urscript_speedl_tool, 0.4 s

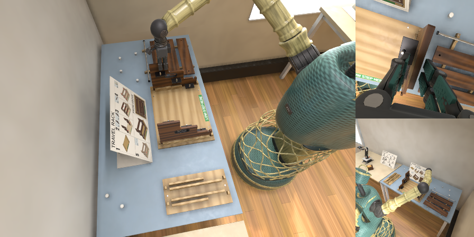R -89 830 826, -1 100 0, -17 0 99, 30. Base. Camera 1059, 0 87 49, 100 0 0

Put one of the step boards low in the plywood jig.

speedl(in_tool([0.001, -0.001, -0.002, 0.00, 0.00, 0.00]), a=5)
rq_move(186)
set_base([0.000, 0.000, 0.000])
